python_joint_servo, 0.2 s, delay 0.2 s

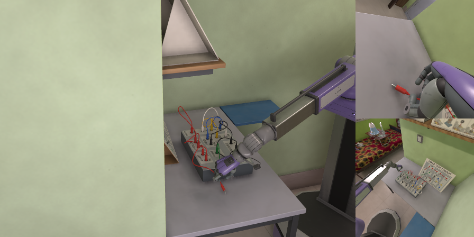R joints 0 77 239 -31 -48 20, 841 -76 851, -11 -33 -94, 98 -21 -4, 9, tips 18 28 104, 17 68 106, 6 36 86, -9 31 79, -18 32 71. Torso joints 714. Base. Camera 1866 964 1928, -53 -71 -47, -80 60 0
arm.servo_j([0.003, 1.340, 0.239, -0.545, -0.839, 0.346])
arm.gripper.move(0.009)
arm.move_thumb(0.018, 0.028, 0.104)
arm.move_index(0.017, 0.068, 0.106)
arm.move_middle(0.006, 0.036, 0.086)
arm.move_ring(-0.009, 0.031, 0.079)
arm.move_little(-0.018, 0.032, 0.071)
torso.move(0.714)
base.move(0.000, 0.000, 0.000)

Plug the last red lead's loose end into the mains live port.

arm.servo_j([0.013, 1.296, 0.244, -0.529, -0.771, 0.310])
arm.gripper.move(0.008)
arm.move_thumb(0.018, 0.028, 0.105)
arm.move_index(0.017, 0.068, 0.105)
arm.move_ring(-0.009, 0.031, 0.078)
